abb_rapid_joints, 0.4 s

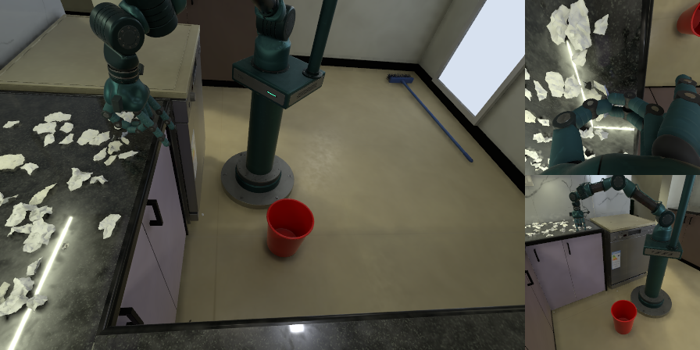R joints -13 51 60 15 65 -131, 753 126 902, 9 -9 -99, -65 75 -13, 0, tips 0 -10 129, 35 93 137, 12 2 131, -12 1 130, -35 93 137. Camera 996 715 1381, -56 -38 -73, -65 75 10
MoveAbsJ [-13.4,51.5,59.6,14.6,64.5,-131.3], vmax, fine, tool0;
g_MoveTo 0.0;
Set_thumb [0.0,-10.4,128.8];
Set_index [34.5,93.0,136.9];
Set_middle [11.5,1.6,131.5];
Set_ring [-11.5,0.5,130.4];
Set_little [-34.5,93.0,136.8];

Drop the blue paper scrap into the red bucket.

MoveAbsJ [-14.2,36.7,88.7,2.5,37.8,-107.5], vmax, fine, tool0;
Set_thumb [0.0,-8.2,127.9];
Set_index [34.5,92.9,136.9];
Set_middle [11.5,-0.3,129.8];
Set_ring [-11.5,-0.2,129.9];
Set_little [-34.5,92.9,136.9];
